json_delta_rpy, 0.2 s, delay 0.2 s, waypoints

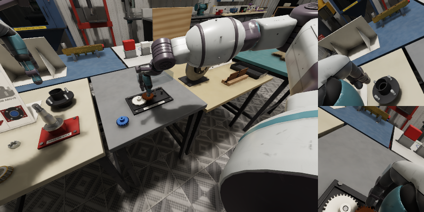R 651 -366 79, 3 5 -100, 96 -27 2, 36, tips 22 28 153, 30 84 155, 5 85 155. L 798 -5 262, 0 0 -100, -100 0 0, 119, tips 22 14 152, 30 -130 154, 6 -130 154. Base. Camera 235 -59 443, 52 -51 -68, -70 -72 0

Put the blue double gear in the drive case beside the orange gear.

{"right": {"position": {"x": -22.2, "y": 77.5, "z": 10.0}, "rotation": {"roll": -1.1, "pitch": 0.9, "yaw": -8.0}, "thumb": {"thumb_x": -0.1, "thumb_y": 2.3, "thumb_z": 0.0}, "index": {"index_x": 0.0, "index_y": 1.1, "index_z": 0.0}, "middle": {"middle_x": 0.0, "middle_y": 1.2, "middle_z": -0.6}}, "left": {"position": {"x": 0.1, "y": 0.8, "z": 0.0}}}
